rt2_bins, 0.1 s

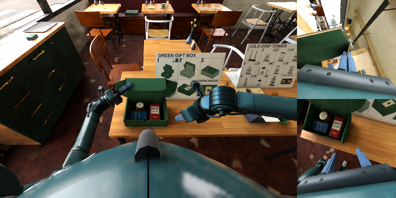R 376 -155 188, 35 21 -91, 50 -87 0, 59. L 545 95 206, 53 -80 29, -47 0 88, 2. Base. Head 0 50. Camera 104 0 618, 64 0 -76, 0 -100 0

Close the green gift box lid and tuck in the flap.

0 128 128 128 128 128 128 119 126 128 130 128 142 128 254 128 128 128 128 128
